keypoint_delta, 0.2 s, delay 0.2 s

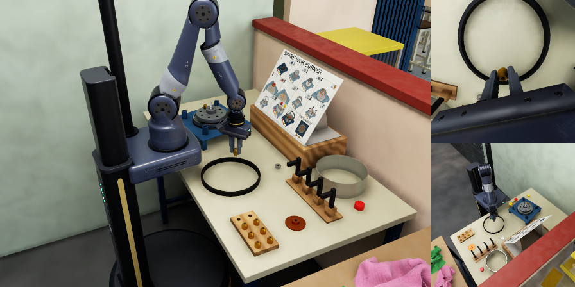R 61 841 1300, 0 100 -1, -85 0 52, 19. Base. Camera 965, -1 53 85, 100 2 0

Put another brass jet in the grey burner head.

R489480600485500513517500493 B500500500
